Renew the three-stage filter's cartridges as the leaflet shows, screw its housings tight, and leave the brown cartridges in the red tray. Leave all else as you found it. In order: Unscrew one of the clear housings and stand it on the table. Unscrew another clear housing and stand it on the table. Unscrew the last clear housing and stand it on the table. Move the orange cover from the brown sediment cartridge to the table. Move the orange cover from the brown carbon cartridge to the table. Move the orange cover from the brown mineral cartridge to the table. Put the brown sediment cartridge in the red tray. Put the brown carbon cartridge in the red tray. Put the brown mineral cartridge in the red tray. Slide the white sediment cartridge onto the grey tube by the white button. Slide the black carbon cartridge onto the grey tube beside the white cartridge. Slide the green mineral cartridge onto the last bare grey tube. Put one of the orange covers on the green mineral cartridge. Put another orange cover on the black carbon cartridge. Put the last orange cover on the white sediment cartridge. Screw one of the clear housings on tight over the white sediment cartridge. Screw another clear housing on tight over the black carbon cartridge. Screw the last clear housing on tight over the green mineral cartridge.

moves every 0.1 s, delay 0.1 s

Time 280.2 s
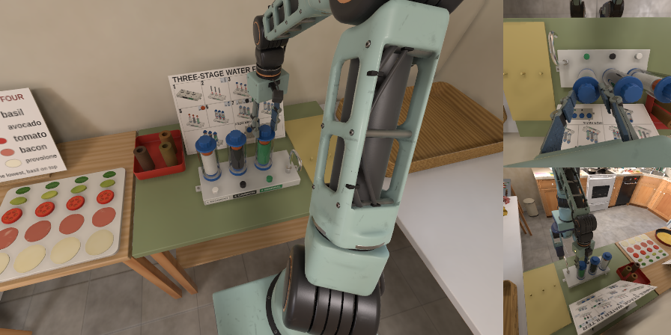C552 R512626388500600500412500452053e533515314 E485552

R500475499500497500528
R501465495500492500500
R503462489500486500500
R506464480500483500500
R507470471499484500500
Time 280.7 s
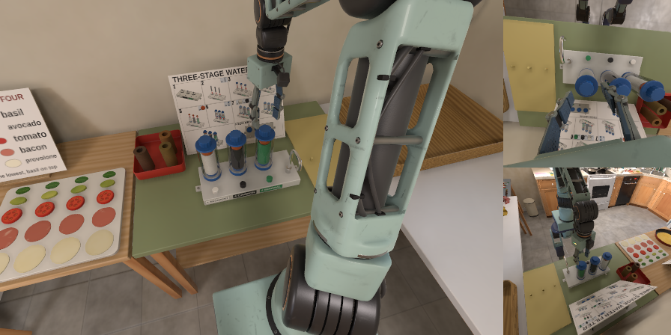C552 R513612386500600500419500441072e533511306 E485552

R507478472499487500500
R505485478499490500500
R503492488499494500500
R501498496
hold
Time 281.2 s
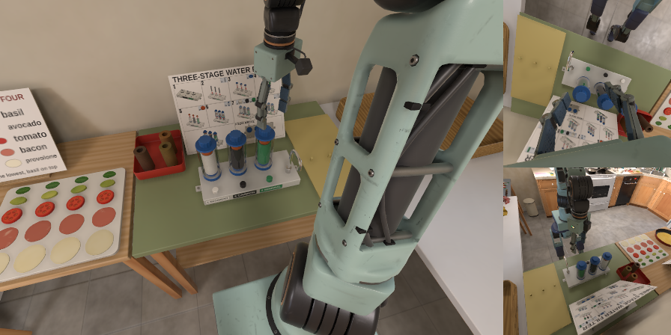C552 R516601374500600501434500425081e531504292 E485552

hold
hold
hold
hold
hold
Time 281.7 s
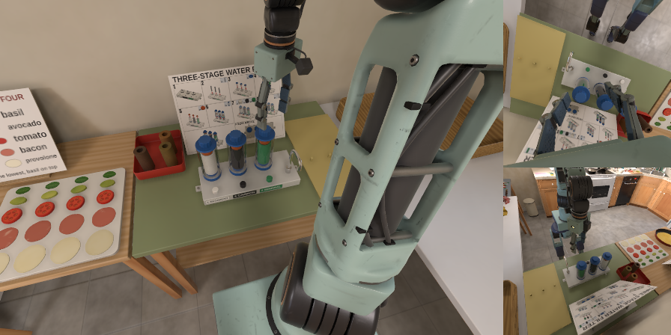C552 R516601374500600500434500425081e531504292 E485552

hold
hold
hold
hold
hold
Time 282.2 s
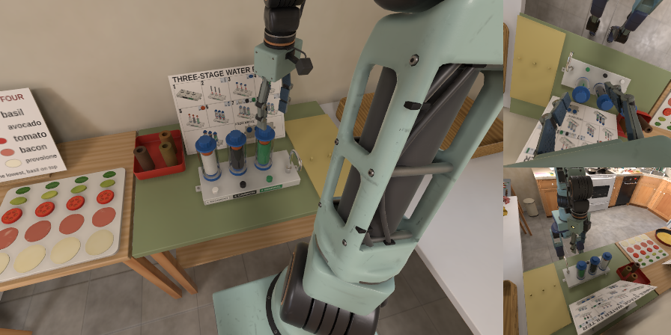C552 R516601374500600500434500425081e531504292 E485552

done
